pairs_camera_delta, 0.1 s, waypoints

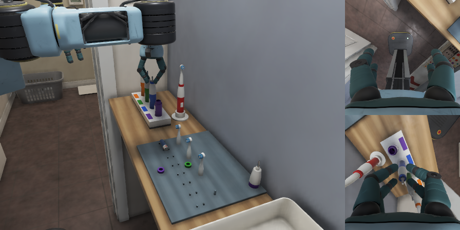R -78 -138 933, -3 89 45, -100 -6 4, 14, tips 19 -16 131, 19 15 131, -19 19 131, -19 -20 132. L -352 -194 791, -2 88 48, 83 28 -48, 112, tips 19 66 131, 19 -66 131, -19 -66 131, -19 66 131. Base. Camera 494, 2 -88 -48

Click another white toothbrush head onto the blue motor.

R: position x=+31 y=+30 z=-71 rotation rx=-1.5 ry=+18.7 rz=+8.9 grip=+8 thumb thumb_x=+0 thumb_y=-4 thumb_z=+0 index index_x=+0 index_y=+5 index_z=+0 middle middle_x=+0 middle_y=+1 middle_z=+0 ring ring_x=+0 ring_y=+1 ring_z=+0 | L: position x=+0 y=+0 z=-1 rotation rx=+0.0 ry=+0.0 rz=-0.1 | base forward=+0 left=+0 turn_left=+0.0
